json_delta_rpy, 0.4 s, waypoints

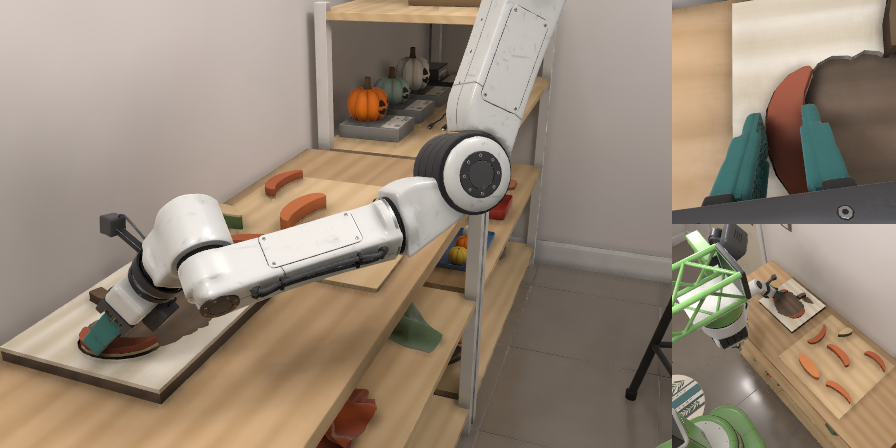R 762 424 48, 67 10 -73, 15 -99 0, 28. Base. Camera 106 981 540, 44 -81 -39, -88 -47 -2

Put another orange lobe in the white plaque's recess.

{"arm": {"position": {"x": 2.0, "y": 3.3, "z": -4.9}, "rotation": {"roll": 0.6, "pitch": -2.3, "yaw": -0.3}, "grip": 0.00}, "base": {"forward": 0.0, "left": -0.1, "turn_left": 0.0}}
